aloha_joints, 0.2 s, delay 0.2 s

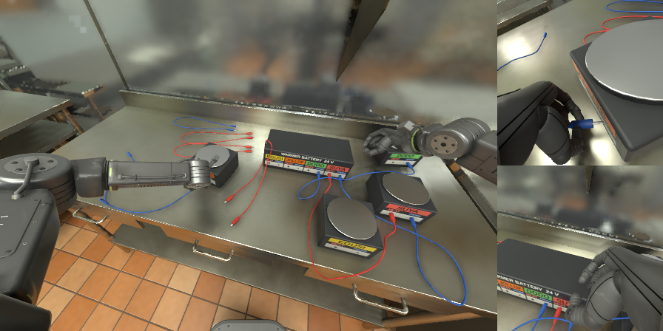R joints 92 81 -93 104 81 -40 58, 561 -356 210, 21 51 -84, 94 -34 3, 8, tips 15 24 90, 15 54 92, 6 36 62, -8 34 55, -18 33 50. L joints 85 37 -111 100 45 -76 149, 569 172 27, 26 -28 -92, -45 -88 13, 0, tips 7 -32 89, 16 -46 92, 6 -37 53, -9 -36 47, -19 -35 43. Torso joints 793. Base. Head 0 45. Camera 135 0 566, 71 0 -71, 0 -100 0
[1.478, 0.640, -1.939, 1.743, 0.789, -1.326, 2.596, 0.00, 0.007, -0.032, 0.089, 0.016, -0.046, 0.092, 0.006, -0.037, 0.053, -0.009, -0.036, 0.047, -0.019, -0.035, 0.043, 1.601, 1.412, -1.616, 1.813, 1.412, -0.703, 1.013, 0.10, 0.015, 0.024, 0.090, 0.015, 0.054, 0.092, 0.006, 0.036, 0.062, -0.008, 0.034, 0.055, -0.018, 0.033, 0.050, 0.793, 0.000, 0.000, 0.000, -0.001, 0.784]

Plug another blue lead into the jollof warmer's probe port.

[1.478, 0.686, -1.945, 1.802, 0.766, -1.334, 2.610, 0.00, 0.017, -0.047, 0.080, 0.019, -0.030, 0.081, 0.006, -0.038, 0.053, -0.009, -0.036, 0.046, -0.018, -0.035, 0.044, 1.601, 1.413, -1.616, 1.814, 1.412, -0.703, 1.013, 0.11, 0.015, 0.024, 0.090, 0.014, 0.054, 0.091, 0.006, 0.036, 0.062, -0.008, 0.034, 0.055, -0.018, 0.033, 0.049, 0.793, 0.000, 0.000, 0.000, -0.003, 0.785]
